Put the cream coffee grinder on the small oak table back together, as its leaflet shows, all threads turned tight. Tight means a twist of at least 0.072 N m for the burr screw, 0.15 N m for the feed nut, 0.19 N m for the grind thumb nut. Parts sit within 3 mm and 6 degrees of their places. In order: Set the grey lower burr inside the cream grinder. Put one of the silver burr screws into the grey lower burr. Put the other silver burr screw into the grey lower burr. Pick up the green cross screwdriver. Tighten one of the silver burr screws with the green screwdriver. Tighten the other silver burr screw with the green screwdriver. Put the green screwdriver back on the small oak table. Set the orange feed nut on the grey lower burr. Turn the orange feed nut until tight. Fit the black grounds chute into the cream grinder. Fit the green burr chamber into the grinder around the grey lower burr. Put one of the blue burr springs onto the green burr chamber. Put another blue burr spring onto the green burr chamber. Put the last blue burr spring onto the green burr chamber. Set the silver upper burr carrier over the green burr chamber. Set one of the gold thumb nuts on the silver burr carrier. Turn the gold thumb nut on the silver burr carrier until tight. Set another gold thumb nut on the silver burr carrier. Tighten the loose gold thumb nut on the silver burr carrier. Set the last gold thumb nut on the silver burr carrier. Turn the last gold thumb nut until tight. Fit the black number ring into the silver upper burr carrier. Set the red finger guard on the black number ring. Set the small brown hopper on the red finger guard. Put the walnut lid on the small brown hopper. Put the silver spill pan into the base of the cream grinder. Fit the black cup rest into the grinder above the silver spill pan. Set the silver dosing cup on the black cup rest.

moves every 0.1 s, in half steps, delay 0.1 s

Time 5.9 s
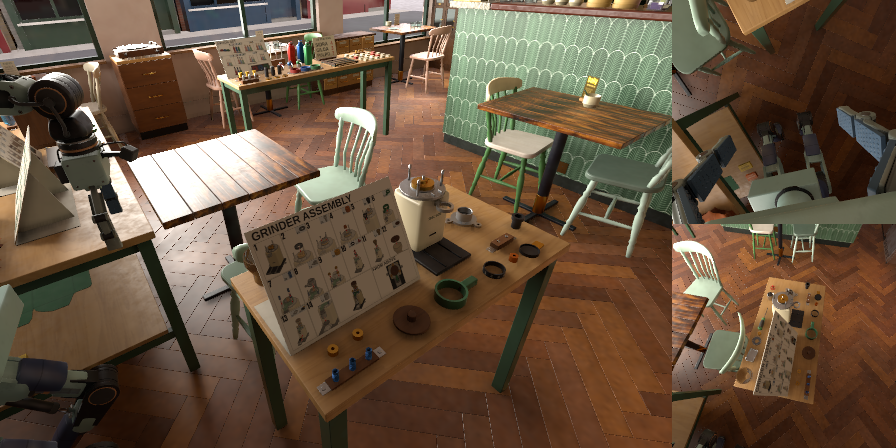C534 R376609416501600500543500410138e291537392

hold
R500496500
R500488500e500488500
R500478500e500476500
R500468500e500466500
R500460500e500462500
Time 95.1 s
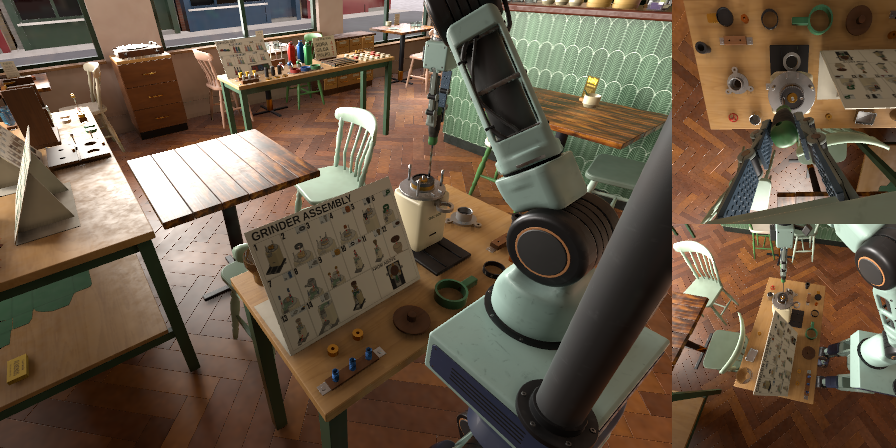C534 R559580496498600502434501425032e542510409

R498486499500482500500
R501494498500458500500
R502498501500428500500
R503498499500406500500
R501498498500398500500
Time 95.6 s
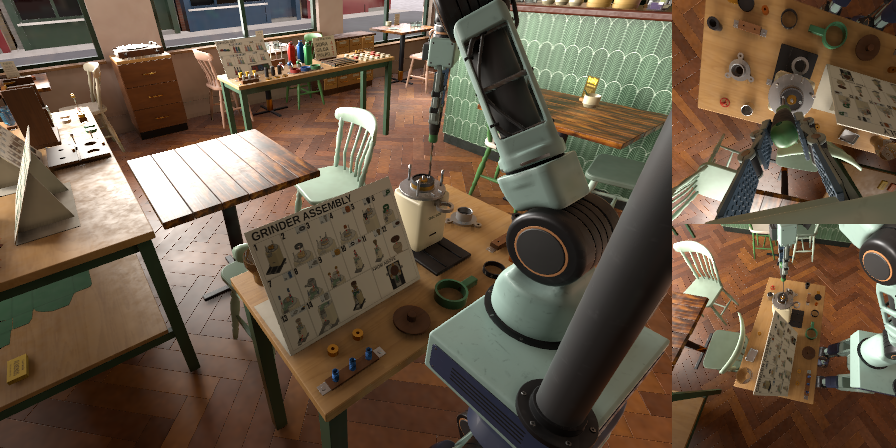C534 R559578496498600502469501405032e544509408

R501500498500396500500
R500500500500396500500
R500500500500396500500
R500500500500394500500
R502500501500396500500
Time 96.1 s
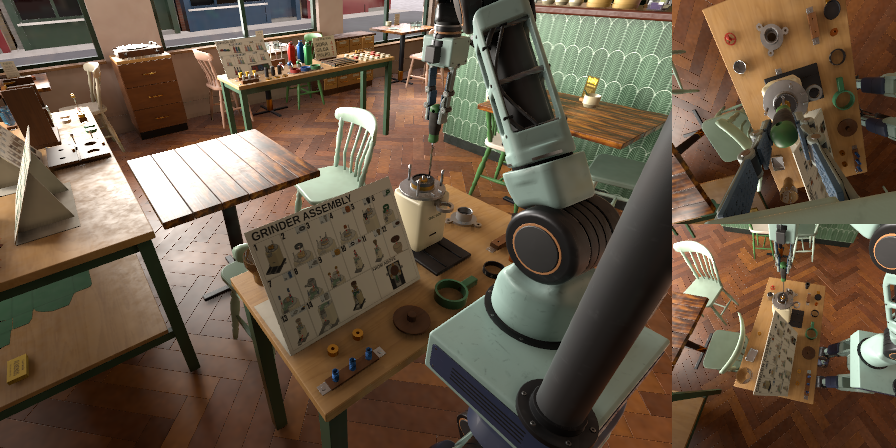C534 R559579496498600500563501423032e550507408

R502498501500396500500
R502500501500396500500
R500500500500394500500e509498500
R500500500500396500500
R500500500501396498500
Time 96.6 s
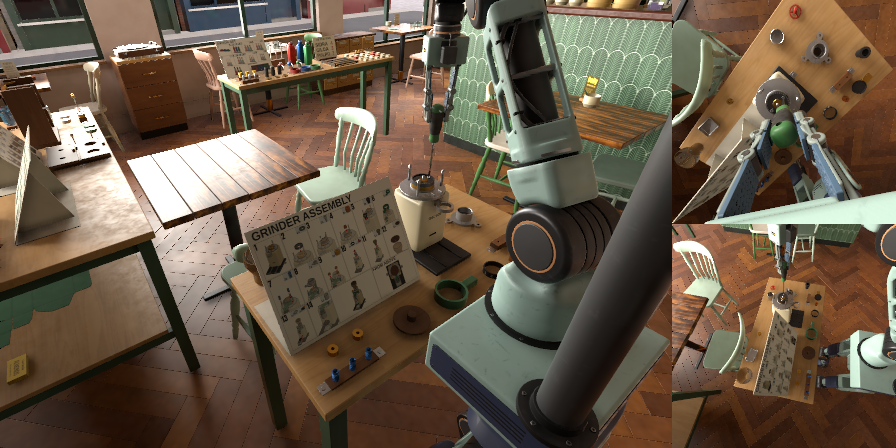C534 R559578496500600499599501512032e555506409

R502498501501394498500
R500498500500394500500
R500500500500396500500
R500500500500394500500
R498500499500394500500
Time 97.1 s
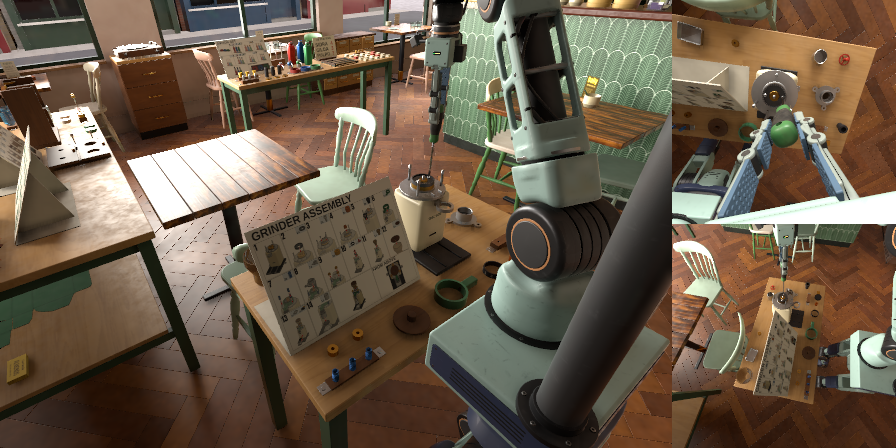C534 R559579496501600500542499591032e559504408

R500500500500396500500
R500498500500396500500
R500498500502396501500
R500500500502400501500
R500500500501420498500
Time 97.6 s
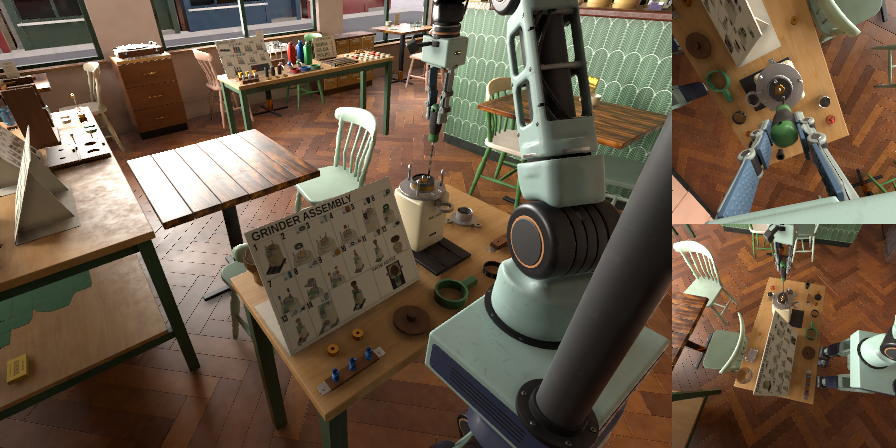C534 R559578496501600503447498585032e565503407

R499500502500444500500
R500500500500470500500
hold
R498498499
R497498501500500500500
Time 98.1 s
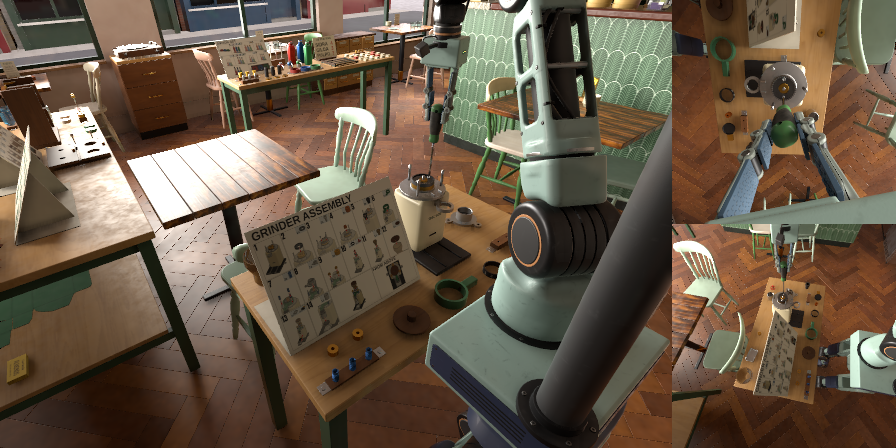C534 R559579496500600503421498561032e567502407

hold
R500500500
R501502498
R503504499
R503508499
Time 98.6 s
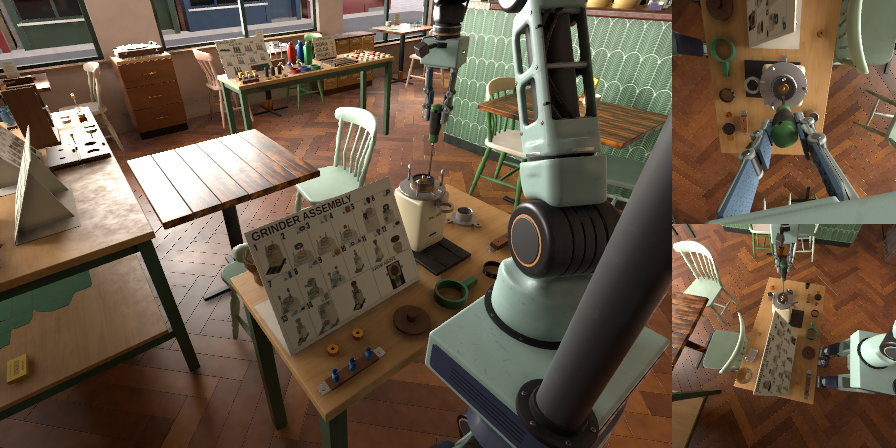C534 R559579496500600503420498561032e567502407

R500512500500504500500
R500508500500520500500
R500504500500542500500
R498504499500570500500
R498504499500594500500
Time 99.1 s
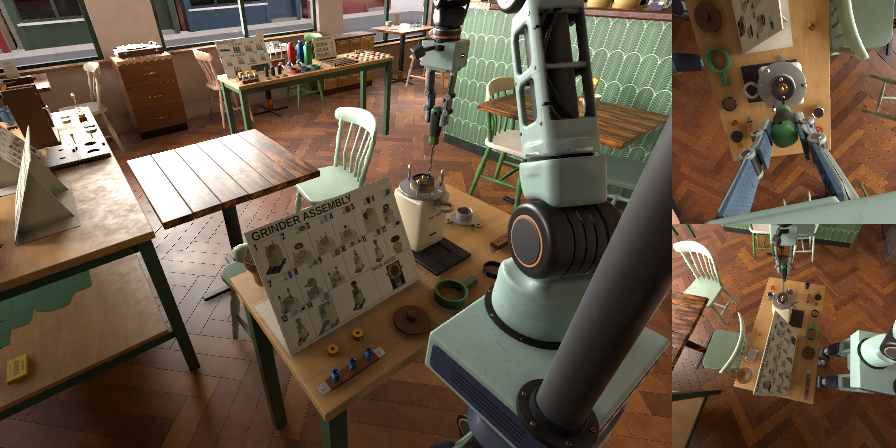C534 R560580496501600503437498577032e566502407

R498504499500604500500e474504502
R498504499499606502500
R498504499499606502500
R498504499500606500500
R497504501500604500500
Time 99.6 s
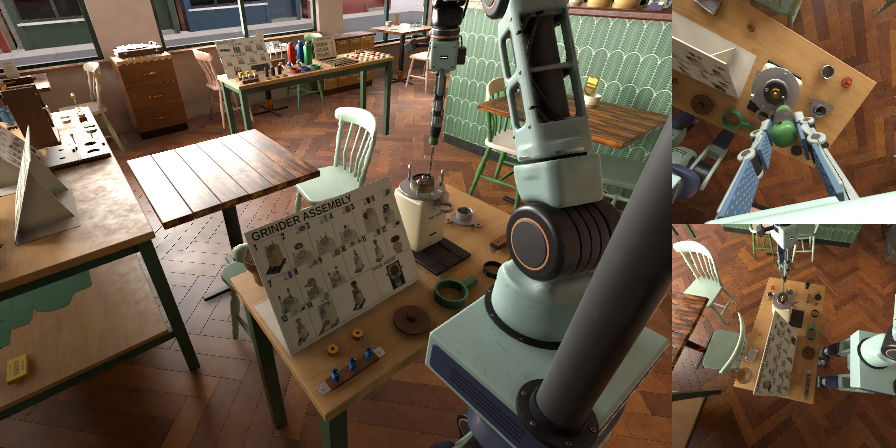C534 R559580496502600501530498596032e561503407

R497504501497602501500
R499504502499584502500
R498504499500564500500
R498504499500554500500
R497504501500554500500
